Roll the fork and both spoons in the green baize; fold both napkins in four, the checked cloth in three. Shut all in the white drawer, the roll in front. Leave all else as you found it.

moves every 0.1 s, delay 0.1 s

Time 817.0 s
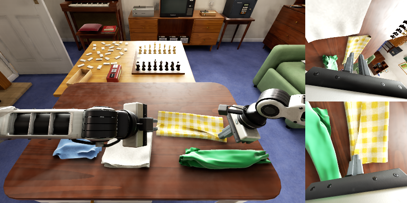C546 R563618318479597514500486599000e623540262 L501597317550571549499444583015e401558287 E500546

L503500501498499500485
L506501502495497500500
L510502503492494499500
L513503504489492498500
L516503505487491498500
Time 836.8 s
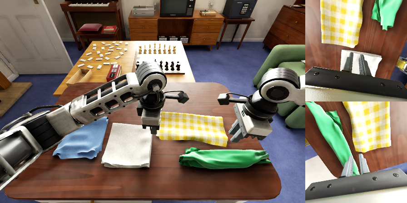C546 R566601309494600500514501599018e623534261 L498601317507600501484502401018e427568295 E500546

R507479501500496505500 L477478499500507495500e467479501
R505484501500497504500 L482483499500506496500e475483499
R503490500500498503500 L489490500500504497500e484488499
L495495500
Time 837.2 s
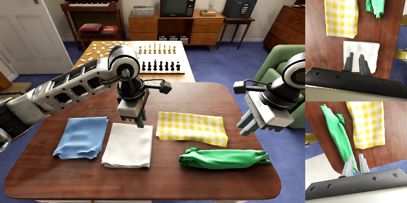C546 R568594309487599500509501600018e625532257 L490594316513599500476503403018e418562295 E500546

R501499500
hold
hold
B499500500
B491500500
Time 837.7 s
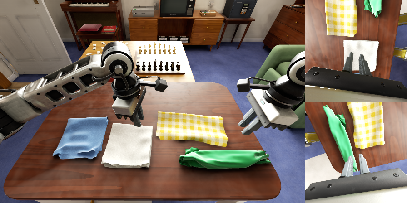C546 R569592309486599500508501600018e625532256 L489592316514599500475504403018e416560295 E500546

B476500500
B460500500
B451500499
B450500499
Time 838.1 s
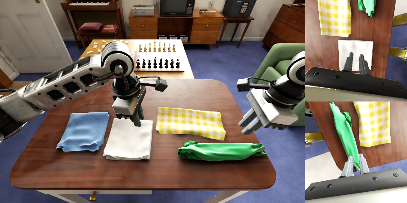C546 R569593309486599500509501600018e625532254 L489592316514599500475503403018e416560292 E500546

B458500500
B472500500
B488500502
B490500513
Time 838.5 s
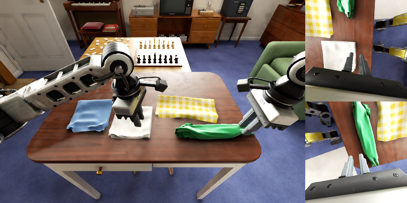C546 R569592310486599500509501600018e625532257 L489592316514599500475504403018e416560295 E500546

B479499530
R499499499500499500500 B465499546
R499498498 L499498497 B459498552
B462498548
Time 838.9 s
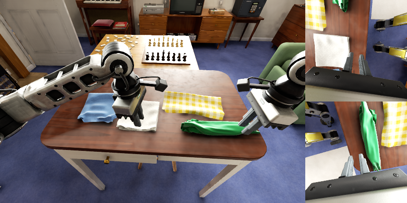C546 R569593309486599500508501600018e625532257 L489592316514599500475503403018e416560294 E500546

L500501501 B473499534
B488500515
R501501501 L501501502
R501501501
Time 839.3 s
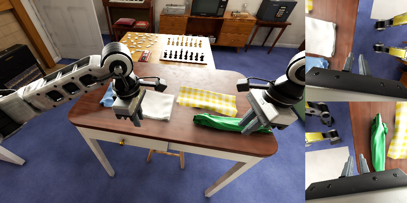C546 R569592310486599500508501600018e625532258 L489592316515599500475504403018e416560295 E500546

hold
hold
hold
hold
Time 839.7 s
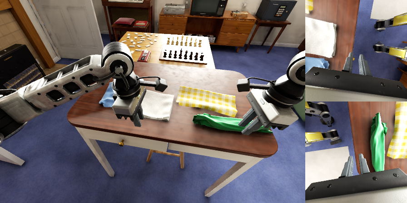C546 R569592309486599500508501600018e625532257 L489593316514599500475504403018e416560295 E500546

E500509
E500530
E500553
E500564
E500553
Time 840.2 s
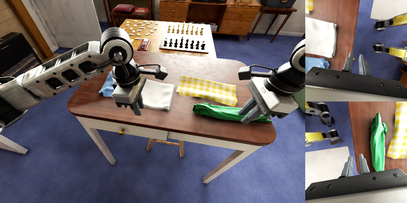C551 R569590311486599500508501600018e625530258 L489591317514599500475504403018e416558296 E500551

hold
hold
hold
hold
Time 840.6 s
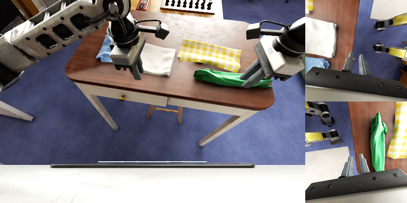C562 R569587313486599500508501600018e625527261 L489587320514599500475504403018e416555298 E500562

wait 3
R500503500 L500503500
R500509500e500509500 L500509500e500509500
R500518500e500518500 L500518500e500518500
R500524500e500523500 L500524500e500523500
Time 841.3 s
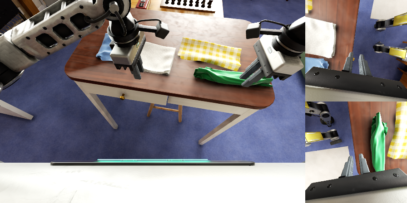C562 R569588313486599500508501600018e625527261 L489588320514599500475504403018e416555298 E500562

R500526500e500523500 L500526500e499524499
R500524500e500522500 L500524500e500523499
R500521500e500521500 L500521500e500521500
R500517500e500520500 L500517500e500519501
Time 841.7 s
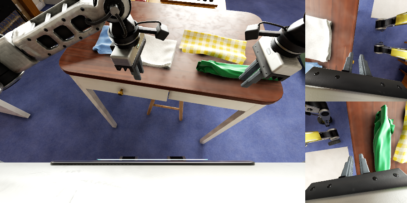C562 R569589313486599500508501600018e625527261 L489589320514599500475504403018e416556298 E500562

R500511500e500516500 L500510500e500514502
L500503500
L500500500
hold
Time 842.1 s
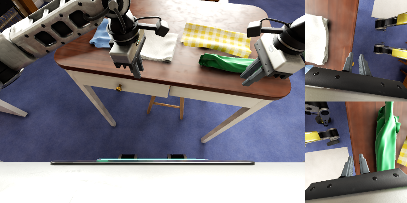C562 R569587313486599500508501600018e625526261 L489587320514599500475504403018e416555298 E500562

hold
R500500500
L498501499501502500538
L495502498503504499500
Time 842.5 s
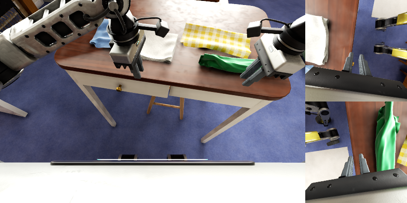C562 R569587313486599500508501600018e625527261 L488587320514599500474504404020e415555298 E500562

L489503496506509497500
L483505495510515496500
L478506493513519495500
L475507491515522495500
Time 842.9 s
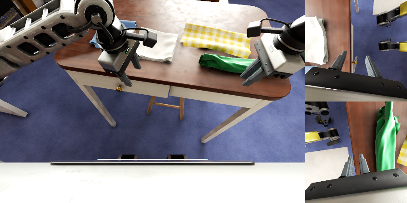C562 R569587313486599500508501600018e625527261 L482589318521597510456519412056e404556291 E500562

L474507491516524494500
L474507490516524494500
L474508491517523494500
L475510491518521494500
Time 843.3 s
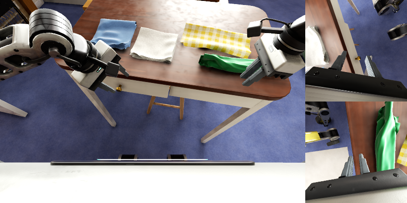C562 R569587313486599500508501600018e625527261 L470592314535590524432543440056e385553273 E500562

L476513494519518494500
L478517498522515494500
L480521502525511493500
L480523503527508492500
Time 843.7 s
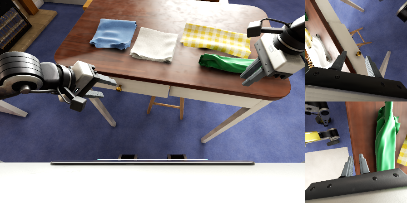C562 R569587313486599500508501600018e625527261 L461600313550576542427563474056e373544251 E500562

L484520503523507493500
L491515501516506495500
L495511503512503496500
L497510503510503497500
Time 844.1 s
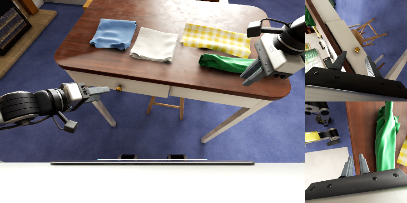C562 R569587313486599500508501600018e625527261 L456606313559559555430572497056e371542244 E500562

L498512505509503497500
L501514510509502497500
L505514514507501498500
L508510513504500499500
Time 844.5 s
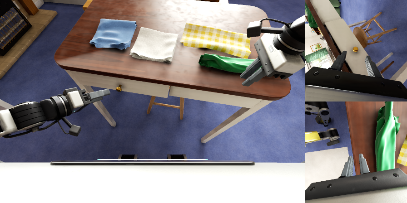C562 R569587313486599500508501600018e625527261 L456612316564549560434574510056e373550240 E500562

L507506509
L504503504
hold
hold
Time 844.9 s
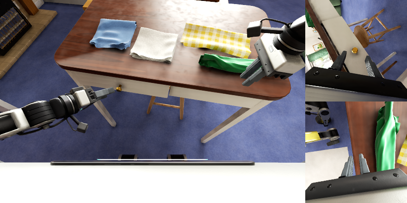C562 R569587313486599500508501600018e625527261 L458614320564547561434574511056e376556241 E500562

L502501501500500500484
L504502503
L507504506
L509506509
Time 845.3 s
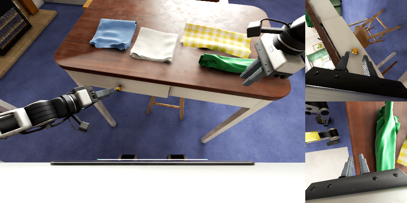C562 R569587313486599500508501600018e625527261 L460615321564547561434574511040e377558243 E500562

L511507511e509515508
L512507511e510517506
L511508510e510516506
L510507509e509513506
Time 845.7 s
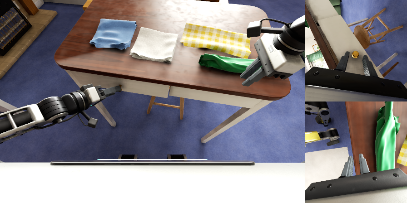C562 R569587313486599500508501600018e625527261 L464618325564547561434575512040e380563245 E500562

L507505506e507510504
L505503504e505507502
Le503503501
hold
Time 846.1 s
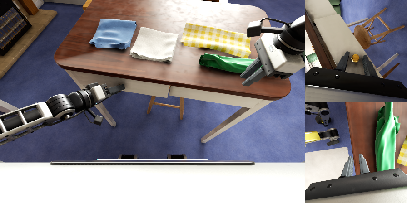C562 R569587313486599500508501600018e625527261 L467620328564547561434574511040e383568247 E500562

hold
L500500500
L500500500500500500491
hold
L500500500500500500491
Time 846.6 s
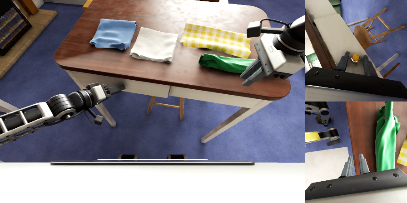C562 R569587313486599500508501600018e625527261 L467620328564547561434574511032e383568247 E500562

hold
L499501500500500500491
hold
L499501500
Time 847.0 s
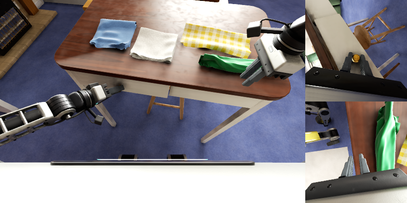C562 R569587313486599500508501600018e625527261 L467620328564547561434575512023e383568247 E500562

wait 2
L499501499
L499501497
L498501493e500502491
L497501490e499502487
L497501488e498501487
L497501487e498500487
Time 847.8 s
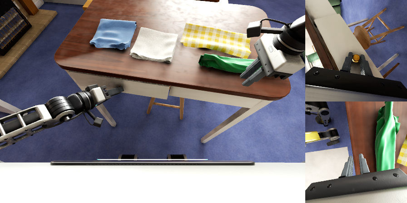C562 R569587313486599500508501600018e625527261 L467619325564547561434574512023e383569244 E500562

L497501488e498499487
L497501489e499499489
L498501492e499500491
L499501495e500500494
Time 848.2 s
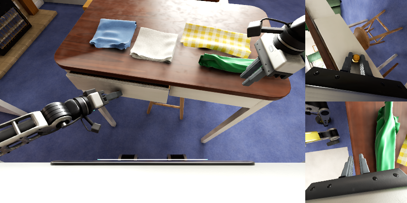C562 R569587313486599500508501600018e625527261 L466619320564547561434574512023e383569238 E500562

L499501497e500500497
hold
hold
hold
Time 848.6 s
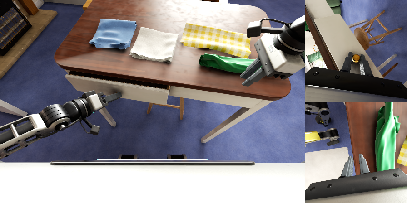C562 R569587313486599500508501600018e625527261 L466619319564547561434574512023e383569237 E500562

L499501496
L498501492
L497501486e499498486
L496501482e500498480
L496501478e500497477
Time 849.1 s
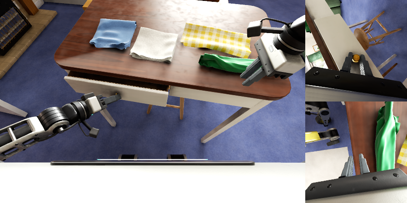C562 R569587313486599500508501600018e625527261 L465619315564547561434574512023e383568232 E500562

L496501476e499495477
L496501475e499493477
L496501475e499492477
L496501475e499491478
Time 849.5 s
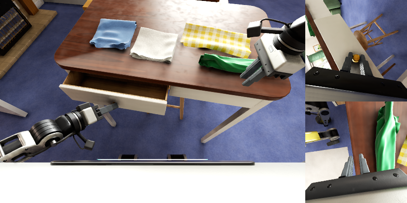C562 R569587313486599500508501600018e625527261 L463620305564547561434574512023e382566221 E500562

L496501476e499490480
L496501476e499488482
L496501475e498487483
L496501475e498486484
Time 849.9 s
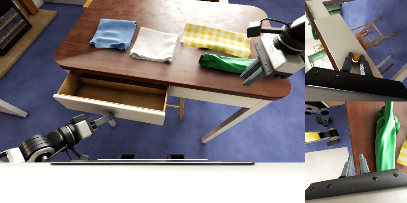C562 R569587313486599500508501600018e625527261 L461620296564547561434574512023e382562215 E500562

L496501475
L496501475
L496501476
L497501478
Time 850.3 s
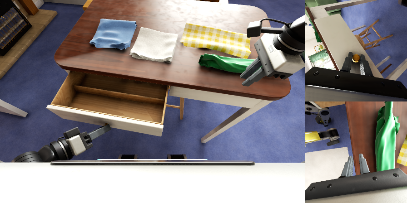C562 R569587313486599500508501600018e625527261 L459619285564547561434574512023e381556208 E500562

L497501480
L498501484
L499501490
L500501495
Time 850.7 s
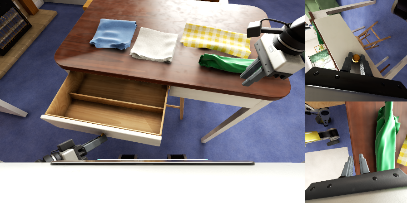C562 R569587313486599500508501600018e625527261 L458619277564547561434574512023e381550204 E500562

hold
hold
L501501497
L500501496
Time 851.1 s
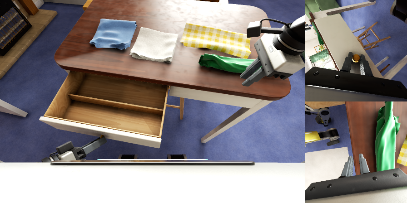C562 R569587313486599500508501600018e625527261 L458619276564547561434574512023e381550204 E500562

L500501493
L500501491e497494501
L499501489e497493501
L499501488e497493502
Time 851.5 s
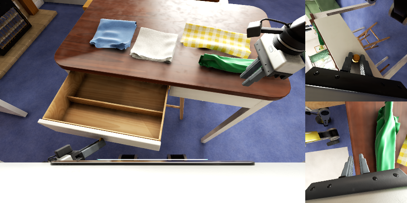C562 R569587313486599500508501600018e625527261 L457620273564547561434574512023e380548204 E500562

L500500488e495492505
L500501488e493492509
L500500489e492493514
L500501490e490493518
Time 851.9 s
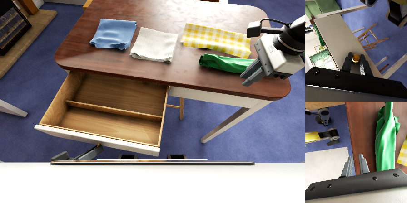C562 R569587313486599500508501600018e625527261 L456619269563547561434574512023e378545205 E500562

L500501493e493495513
L501501495499501500500e496497508
L501501496
hold
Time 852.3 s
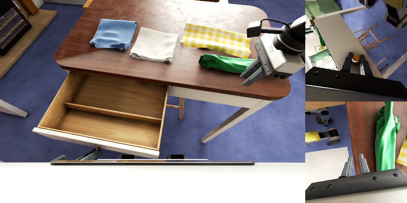C562 R569587313486599500508501600018e625527261 L456620267563547562434574511023e376543210 E500562

hold
hold
L501501495e497498506
L501501494e496497507
L500501493e497497507
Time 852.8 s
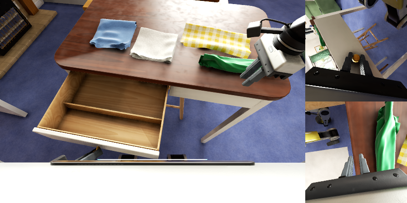C562 R569587313486599500508501600018e625527261 L456619267563547562434574512023e375542212 E500562

Le497497507
hold
L500501492
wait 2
L500501493499501500519e497497508
